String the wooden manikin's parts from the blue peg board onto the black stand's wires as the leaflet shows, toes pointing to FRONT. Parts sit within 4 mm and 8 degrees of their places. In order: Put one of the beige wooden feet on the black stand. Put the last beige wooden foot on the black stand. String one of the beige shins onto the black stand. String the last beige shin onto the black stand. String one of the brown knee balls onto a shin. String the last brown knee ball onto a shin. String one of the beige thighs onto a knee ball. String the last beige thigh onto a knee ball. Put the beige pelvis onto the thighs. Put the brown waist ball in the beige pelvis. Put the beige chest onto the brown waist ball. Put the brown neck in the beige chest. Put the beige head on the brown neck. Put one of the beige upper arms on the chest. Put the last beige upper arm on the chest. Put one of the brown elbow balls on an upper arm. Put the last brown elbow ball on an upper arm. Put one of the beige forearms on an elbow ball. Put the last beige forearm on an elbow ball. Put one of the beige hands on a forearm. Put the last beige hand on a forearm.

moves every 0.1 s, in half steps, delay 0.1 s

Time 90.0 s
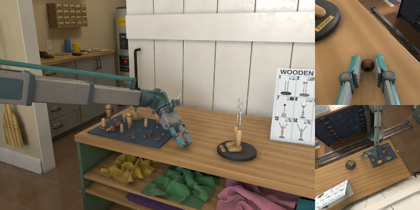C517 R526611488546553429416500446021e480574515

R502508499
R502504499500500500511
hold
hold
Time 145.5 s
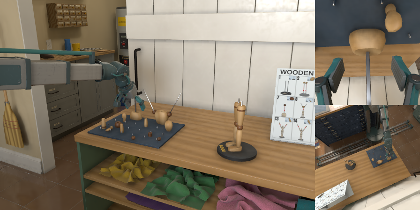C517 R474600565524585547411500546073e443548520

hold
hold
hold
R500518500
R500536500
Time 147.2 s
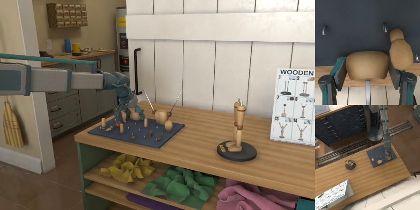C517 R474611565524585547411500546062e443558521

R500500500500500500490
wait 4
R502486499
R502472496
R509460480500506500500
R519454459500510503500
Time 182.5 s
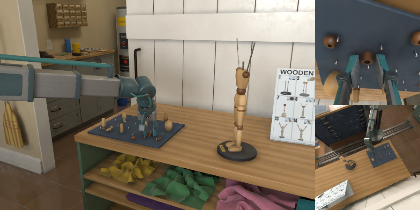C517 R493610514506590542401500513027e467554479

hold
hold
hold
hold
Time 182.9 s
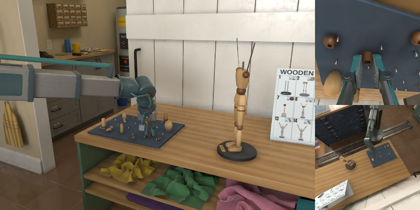C517 R493610514506590542401500513016e467554479

hold
R502486499
R506472498
R521454491500504500500
R539444482500508500500
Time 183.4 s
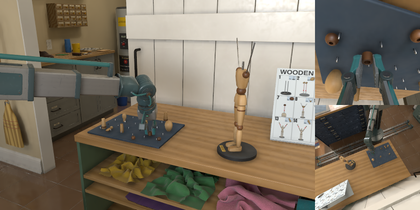C517 R493608514506590542401500513016e468553479

R562430471498512501500
R578416466498516501500
R587408464498518501500
R590404462500518500500
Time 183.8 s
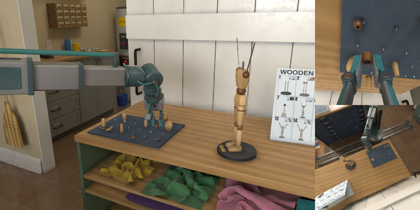C517 R502597510508591541402500520016e475543476

R590404462499518498500
R590402459499518498500
R590404462500518500500
R589404460500518500500
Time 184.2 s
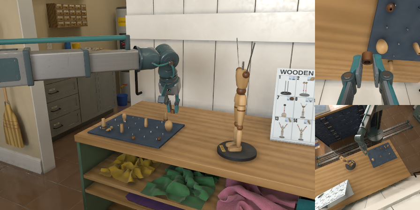C517 R518580503513591539405500530016e487528471

R590404462500518500500
R589404460499518498500
R590404462499518498500
R590404462500518500500
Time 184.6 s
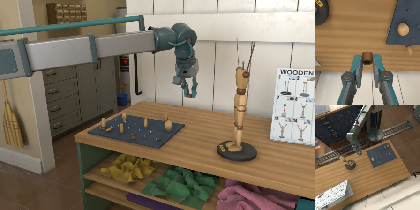C517 R533563496517591538409500541016e500513467

R591402461502518499500
R589404460502518499500
R590404459502518499500
R590404462502518499500
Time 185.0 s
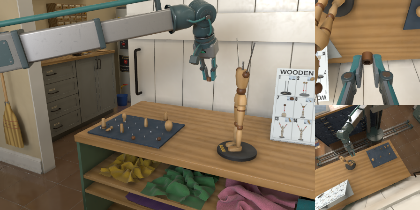C517 R549546489521591536413500550016e513498462

R590404462500518500500
R585408463502518499500
R572422468502516499500
R557442475500512497500
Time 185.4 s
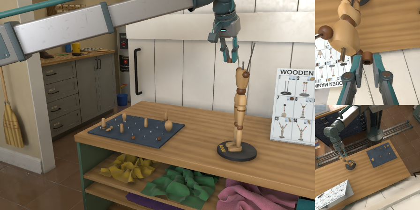C517 R565529483525591534420500559016e527483458

R538478483499508498500
R521508491
R508528497500502500500
R502530499
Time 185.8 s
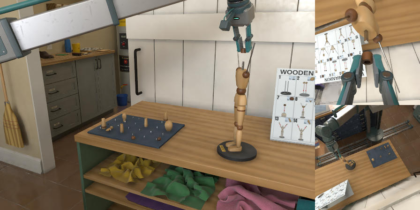C517 R572523479528590532423501564016e533478456

R500522500
hold
hold
hold
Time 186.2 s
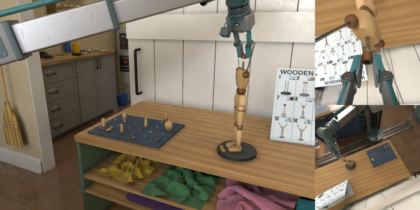C517 R573527479528590532423501564016e533481455

R498506501
R498514501
R498518501
R498516501
R500512500
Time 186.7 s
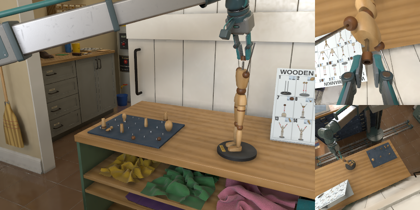C517 R573529479528590532423501564016e533483455

R500510500
hold
R500504500
hold
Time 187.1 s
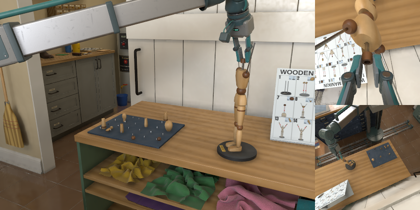C517 R573530479528590532423501564016e533485455

hold
hold
R500512500
R500524500
R500530500
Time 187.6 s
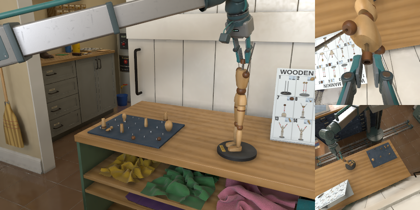C517 R572532479528590532423501564016e533485456

R500528500499500498510
R500516500499500498509
hold
hold
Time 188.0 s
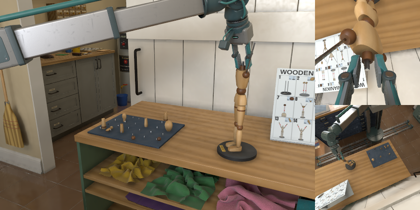C517 R572536479528590532423501564025e532489456

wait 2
R490492487
R477484475
R462474459
R451470455500500500519
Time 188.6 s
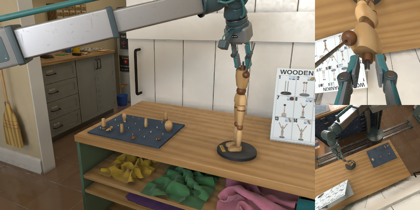C517 R571535477528590532423501564025e531488454

R448486470
R447510494
R444540529501498502500
R440562556
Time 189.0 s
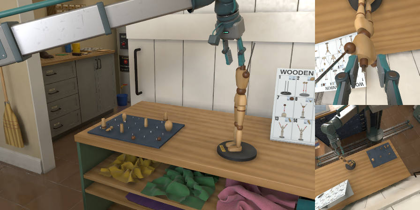C517 R562532472528590532423501564034e522486449

R434576571
R431582578
R430582576500498500500
R430584579
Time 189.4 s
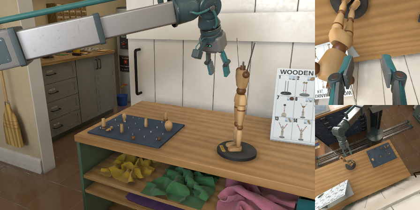C517 R551544483528590533423501563044e512497458

R430582579
R430584579500498500500
R429582577
R429584577
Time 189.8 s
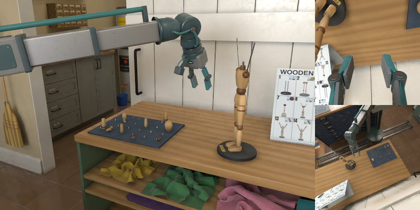C517 R539559496528590533422501563044e500510469

R429584577500498503500
R430584579
R430584579
R430582576500498500500
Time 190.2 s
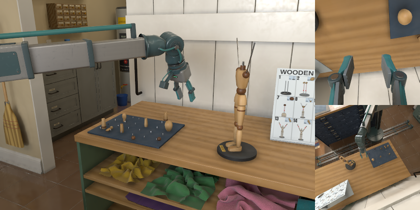C517 R527573510526591533421500562044e489523481

R433578574
R440572566
R456566548
R474560526
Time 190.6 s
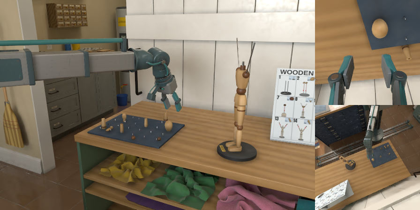C517 R515587523526591533421500561044e479535492

R489550512
R497538502
hold
R500508500
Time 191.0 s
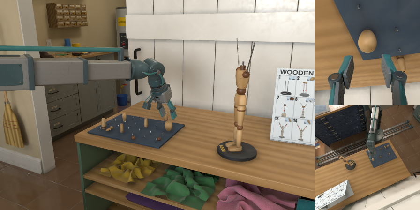C517 R512597527526591533421500561044e476543495

hold
hold
R500518500501498502500
R500536500
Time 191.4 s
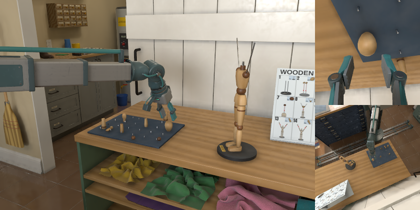C517 R512598527526591533421500561044e476544495

R500552500
R501552502
R500538500
R500522500
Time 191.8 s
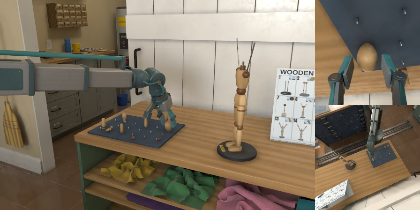C517 R512606527525591534420499560044e476550495

hold
hold
R500500500500500500460
R500500500500500500460
R500500500500500500460
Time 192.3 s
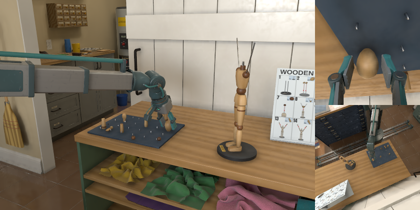C517 R512608527525591534420499560044e476553495

hold
R500500500500500500466
hold
hold
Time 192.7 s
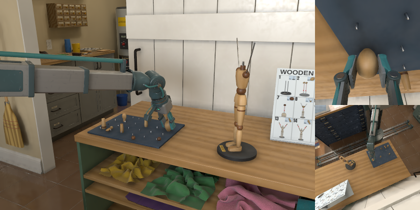C517 R512608527525591534420500560031e476553495

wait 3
R500484500
R502464499
R506438495
R514418489
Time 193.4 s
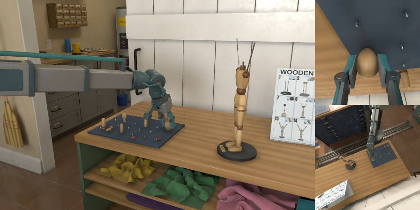C517 R512605527525591534420499560031e476551495

R533410474
R550406460
R564408449
R570408444500502500500
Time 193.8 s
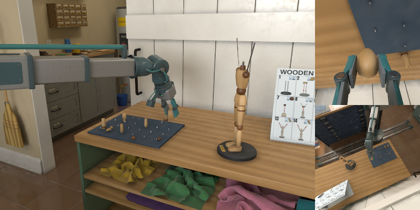C517 R516591523525591534420500560031e480538491

R572408443
R572406443
R572406443
R572406443500502500500
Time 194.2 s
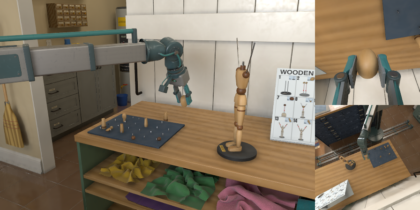C517 R529574513525591534421499561031e492524483

R572406443
R572406443
R571406441500502500500
R571406441
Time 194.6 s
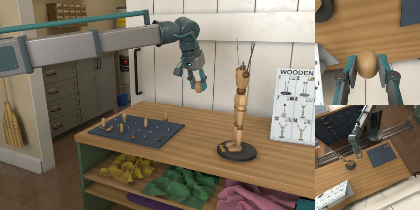C517 R540560504526591534421499562031e504509475

R571408441
R570406444
R570406444500502500500
R570406444
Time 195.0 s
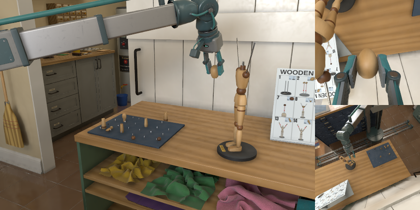C517 R554541493526591534422499562031e516494467

R570408444
R567414446
R558428454
R544448465500502500500
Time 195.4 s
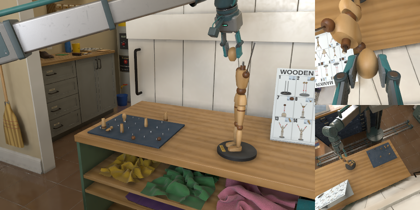C517 R566525483526591533422499563031e528480458

R527484479
R513512490
R505530496
R502530499
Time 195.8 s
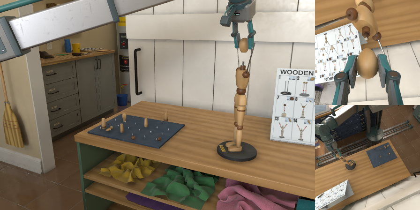C517 R572520478526591533423499563031e534475454

R500520500
hold
hold
hold
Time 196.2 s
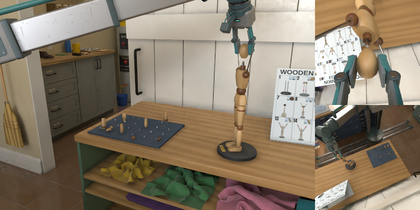C517 R572524478526591533423499563031e534479454

R500508500
R498516501
R498518501499498498500
R498516501
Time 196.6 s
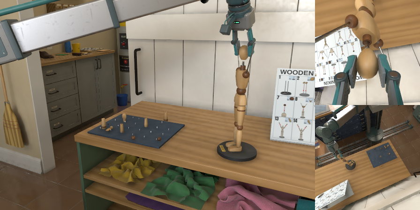C517 R572526478526591533423499563031e533480454

R500512500
R500512500
R500512500
R500512500
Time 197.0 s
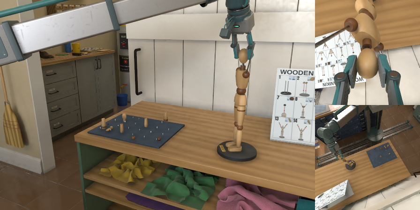C517 R572528478526591533422500563031e533482455

R500510500
R500508500
hold
hold
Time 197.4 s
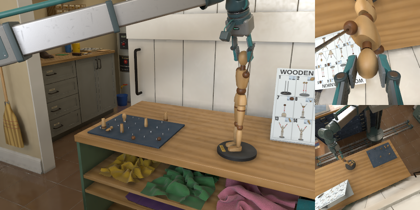C517 R572530478526591533422500563031e533484455

hold
R500502500500500500511
hold
hold
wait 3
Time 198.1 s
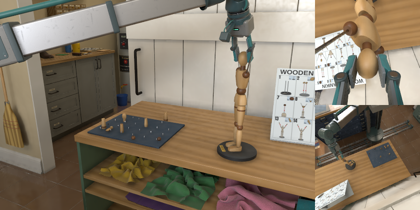C517 R572530478526591533422500563031e533484455

hold
hold
hold
hold
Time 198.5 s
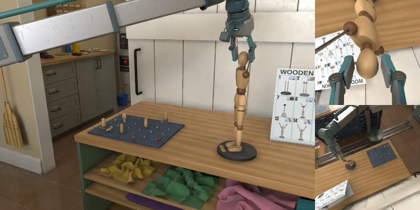C517 R572530478526591533422500563042e533484455

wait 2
R490492487
R480484475
R464472457
R453468451500500500489
R445480462
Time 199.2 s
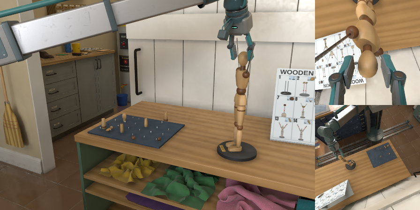C517 R569528475527591533422500563042e530482451

R440502489503498500500
R429530523503496500500
R421550548502496499500
R413562561502494499500
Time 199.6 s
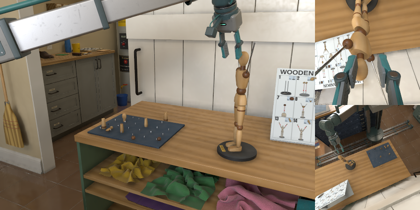C517 R559527471526590534422499562031e520482448

R411566565502494499500
R415568573502494499500
R420568576502494499500
R428570586502494499500
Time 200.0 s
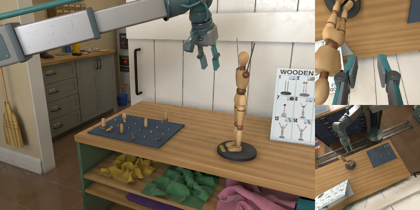C517 R544538483526590536420500559031e505492456

R436570589503494500500
R445572595503494500500
R453570599502494499500
R460570604502494499500
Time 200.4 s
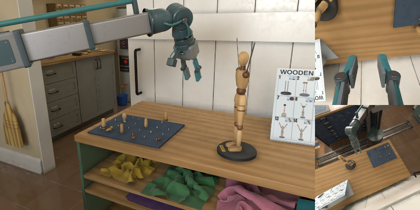C517 R533549496525589537418499557031e494504468

R463570604503494498500
R464570605503494498500
R464570605503494498500
R464570605502494499500
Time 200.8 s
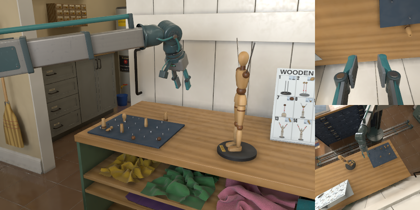C517 R525563516525588540416500554031e488515483

R464570605502494499500
R465570604503494500500
R464570605503494500500
R464570605503494498500
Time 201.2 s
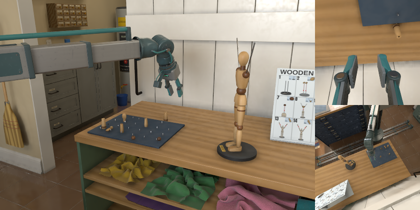C517 R519575535524588541414500551031e483526498

R464568603503494498500
R466564596502494499500
R470560585502494499500
R479556560
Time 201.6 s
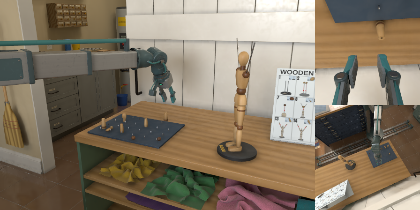C517 R512587553523587543412500548031e479537513

R488554533
R494546512
R500536503
hold
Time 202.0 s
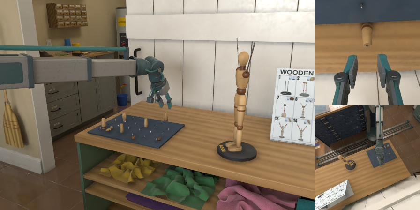C517 R510597561523587544411500546031e477545520

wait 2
R500500500
hold
R500502500
R500512500
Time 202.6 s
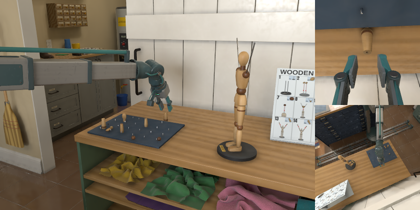C517 R510599561523587544411500546031e477547520

R500524500
R500542500
R500554500
R500554500
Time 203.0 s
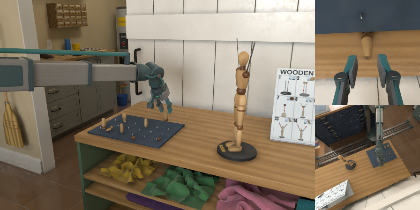C517 R510603561523587544411500546031e477551520

R500546500
R500528500
R499516498
hold
